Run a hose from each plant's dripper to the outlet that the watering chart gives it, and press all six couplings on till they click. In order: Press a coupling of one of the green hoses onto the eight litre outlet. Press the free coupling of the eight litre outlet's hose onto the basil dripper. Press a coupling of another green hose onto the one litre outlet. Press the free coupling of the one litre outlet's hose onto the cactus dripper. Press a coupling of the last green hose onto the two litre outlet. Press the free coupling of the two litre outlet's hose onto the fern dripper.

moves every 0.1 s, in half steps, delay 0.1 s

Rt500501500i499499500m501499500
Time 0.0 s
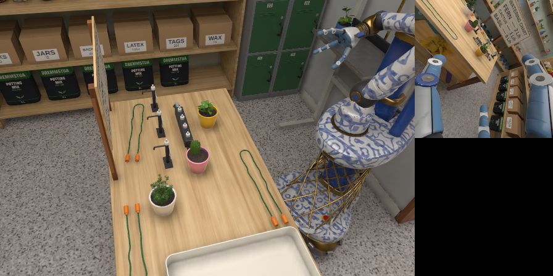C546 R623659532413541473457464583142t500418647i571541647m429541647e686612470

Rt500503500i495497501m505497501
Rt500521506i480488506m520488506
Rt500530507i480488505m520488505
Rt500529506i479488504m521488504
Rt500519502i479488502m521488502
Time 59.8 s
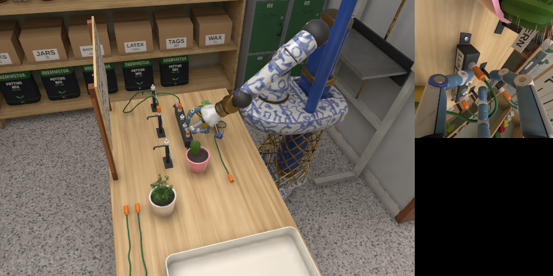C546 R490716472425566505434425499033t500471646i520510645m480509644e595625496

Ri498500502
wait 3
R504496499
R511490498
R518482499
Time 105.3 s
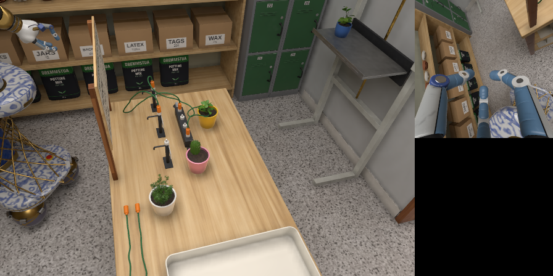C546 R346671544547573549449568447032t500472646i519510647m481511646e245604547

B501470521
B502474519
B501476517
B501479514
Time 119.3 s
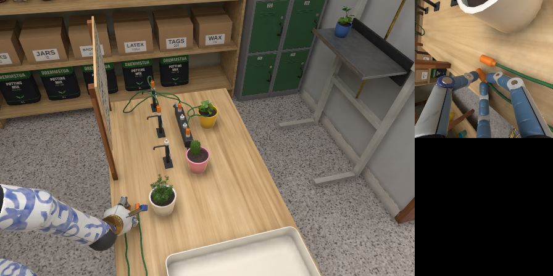C546 R440735388503571570497570429013t500481646i511507646m490506646e402621321

hold
R500492500
R500484500
R500474500
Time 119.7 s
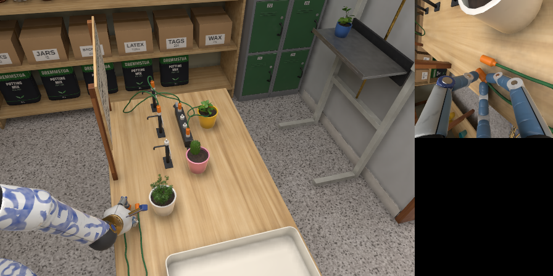C546 R440734388503571570497570429013t500481646i510507646m490505646e402621321

R500470500
R500468500
R500470500
R500480500
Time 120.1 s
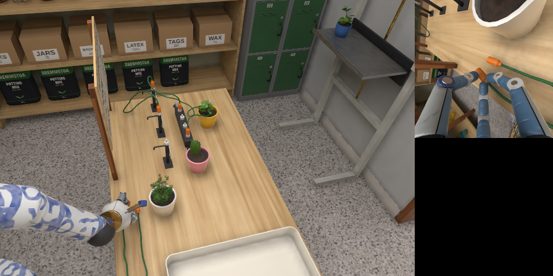C546 R440728388503571570497570429013t500481646i510507646m490505646e398618319

hold
hold
hold
R500482500
R501462496
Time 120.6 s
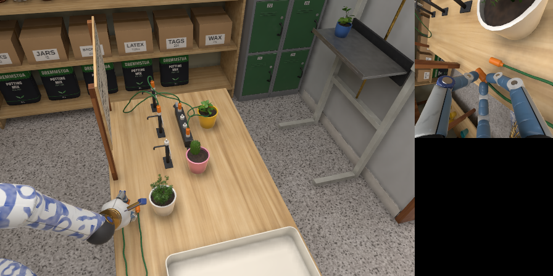C546 R440726388503571570497570429013t500481646i510507646m490505646e396616318

R504444491
R507434485
R513422474
R515416464
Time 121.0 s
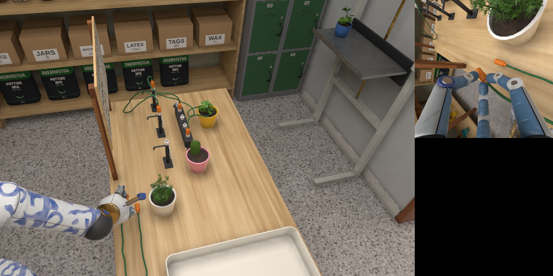C546 R441715386503571570497570429013t500481646i510507646m490505646e389612315

R520416457
R523422455502500500500
R523434455
R518444459
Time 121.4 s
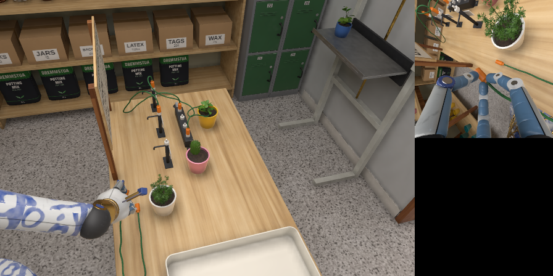C546 R445698378503571571497571429013t500481646i510508646m490505646e380608309

R517454465
R513462472
R512472478
R509482483
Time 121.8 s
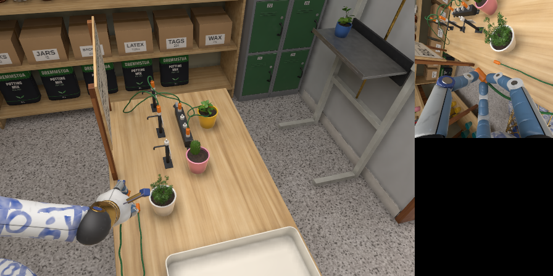C546 R448688370503570571497571430013t500481646i510508646m490505646e377606306

R503490493
R500496498
hold
hold
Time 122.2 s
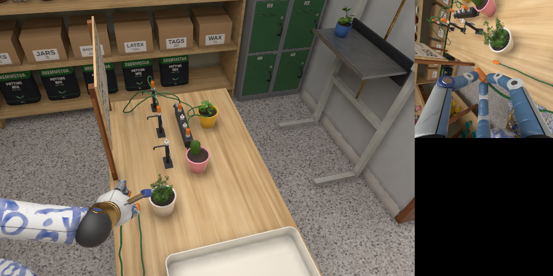C546 R450685368503570571497571430013t500481646i510508646m490505646e376606305

hold
B504500500
B512500500
B521500499
B528500499
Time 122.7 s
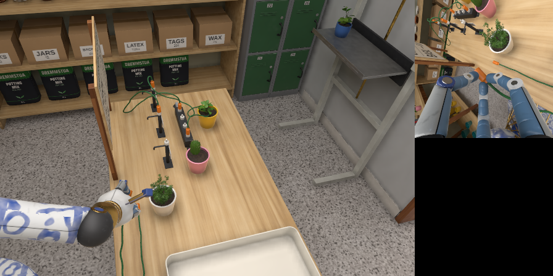C546 R451685368503570571497571430013t500481646i510508646m490505646e378606306

B535501499
B540501499
B544501498
B545500498
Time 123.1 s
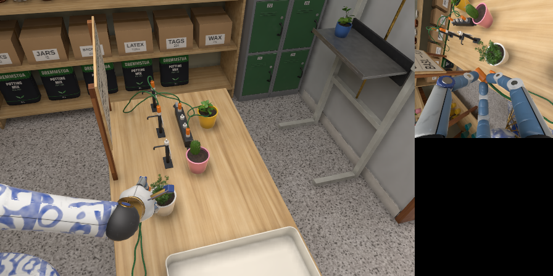C546 R465685372503570571497571430013t500481646i510508646m490505646e392606310

B545501499
B542501499
B539501499
B533500499
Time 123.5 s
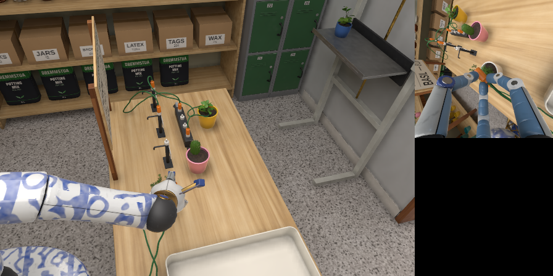C546 R483686377503570571497571430013t500481646i510508646m490505646e409606315

B525500499
B517500499
B509500499
hold
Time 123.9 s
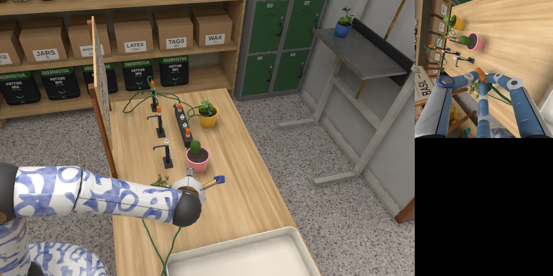C546 R494686379503570571497571430013t500481646i510508646m490505646e420606318

hold
hold
hold
hold
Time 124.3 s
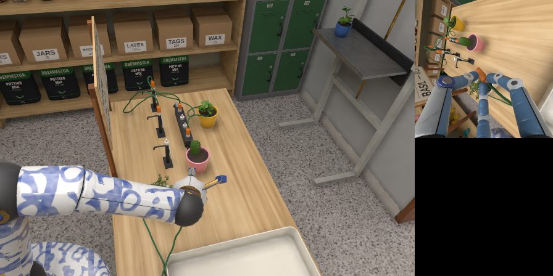C546 R495686379504570571497571430013t500481646i510508646m490505646e421606318

hold
hold
hold
hold
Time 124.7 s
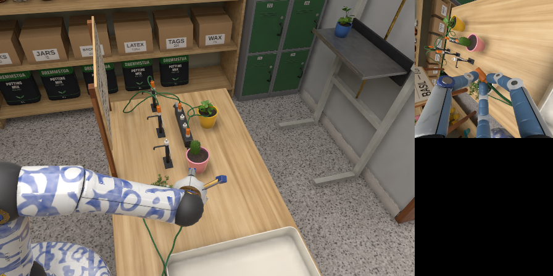C546 R495686379504570571496571430013t500481646i510508646m490505646e421606318

hold
R498496512
R497492526501498496500
R493488537500492490500
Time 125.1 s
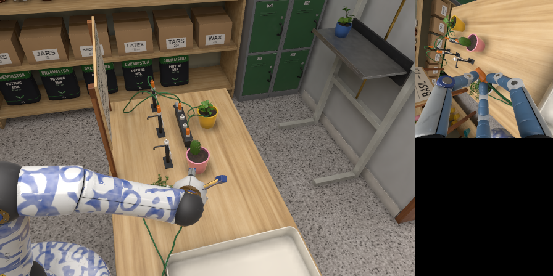C546 R495685380504570571496571430013t500481646i510508646m490505646e421606318

R491486545499486484500
R486482554498480477500
R482482562499474471500
R475480567499468465500
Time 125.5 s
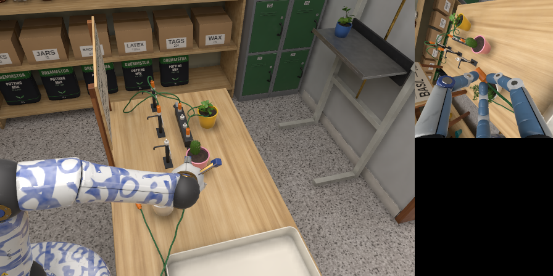C546 R493682390505570571511570430013t500481646i510508646m490505646e419606319

R472482570498464459500
R470484570498462455500
R471486568498460455500
R472490564496460455500
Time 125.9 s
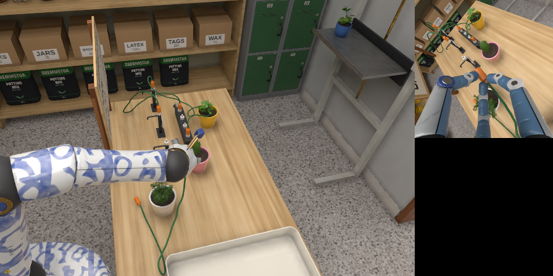C546 R487679404507570571547561436013t500481646i510508646m490505646e417606321

R472492564496460455500
R472496560496462455500
R475498558496462455500
R477502559496460455500
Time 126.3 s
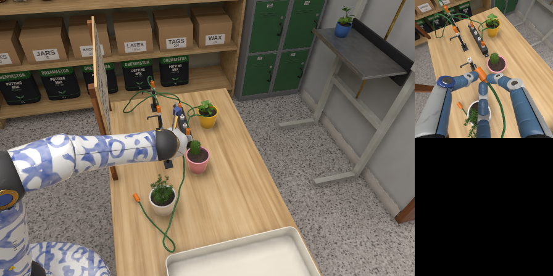C546 R481677418509570571580538453013t500481646i510509646m490504646e417606323

R481506557496460456500
R481508557496462455500
R483512558494462454500
R485514556494462454500
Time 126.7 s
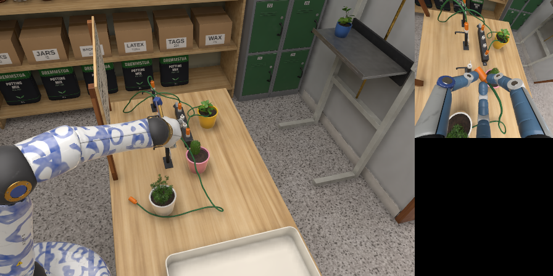C546 R477678430511569572597507478013t500481646i509509646m490504646e419607327

R490516555494462454500
R491520555494460454500
R495522556493462454500
R500526555493462454500
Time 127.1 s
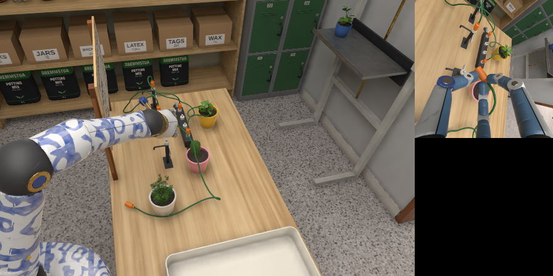C546 R474682442513568572596474507013t500481646i509509646m490504646e423610333

R500530555493462454500
R506532556493462454500
R508534556493462454500
R510538555492462456500
